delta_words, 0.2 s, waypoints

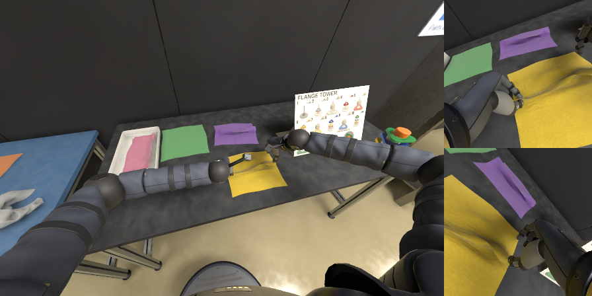R 240 544 474, 9 100 1, -27 1 96, 28, tips 15 17 125, 15 76 125, 7 43 74, -10 40 66, -22 39 59. L 43 563 391, 36 93 9, 28 -2 -96, 0, tips 13 -39 123, 17 -53 125, 7 -45 63, -10 -43 56, -22 -42 50. Base. Head -8 46. Camera 580, 0 72 70, 100 0 0

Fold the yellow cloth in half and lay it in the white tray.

R left 3 down 8 away 14 tipaway 0 close 1t500500500i500500500m500500500r500500500l500500500 L right 0t503493498i501506497m500501501r500500500l500500500 B500500500
